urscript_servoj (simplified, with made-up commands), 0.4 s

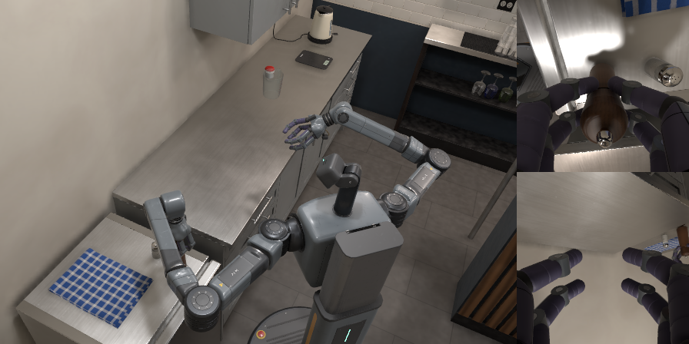R joints 87 66 -71 119 119 -54 -116, 622 -57 1154, 21 79 -57, -97 26 0, 49, tips 22 -34 176, 22 34 176, -22 34 176, -22 -34 176. L joints 88 128 -86 124 -88 92 31, 302 527 974, 0 0 -100, 82 58 0, 10, tips 23 15 174, 22 -14 173, -22 -22 175, -22 23 175. Torso joints 608. Camera -801 677 2449, 67 -28 -69, -33 -94 7
right: servoj([1.5241, 1.1519, -1.2479, 2.0705, 2.0742, -0.9367, -2.0255])
right: rq_move(173)
right: set_thumb([0.022, -0.034, 0.176])
right: set_index([0.022, 0.034, 0.176])
right: set_middle([-0.022, 0.034, 0.176])
right: set_ring([-0.022, -0.034, 0.176])
left: servoj([1.5418, 2.2387, -1.5032, 2.1609, -1.5284, 1.5997, 0.5373])
left: rq_move(239)
left: set_thumb([0.023, 0.015, 0.174])
left: set_index([0.022, -0.014, 0.173])
left: set_middle([-0.022, -0.022, 0.175])
left: set_ring([-0.022, 0.023, 0.175])
set_torso([0.608])

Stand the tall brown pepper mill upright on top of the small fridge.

right: rq_move(172)
left: servoj([1.5422, 2.2386, -1.5020, 2.1602, -1.5278, 1.6010, 0.5372])
left: rq_move(139)
left: set_thumb([0.022, 0.043, 0.176])
left: set_index([0.022, -0.044, 0.175])
left: set_middle([-0.022, -0.043, 0.175])
left: set_ring([-0.022, 0.043, 0.176])
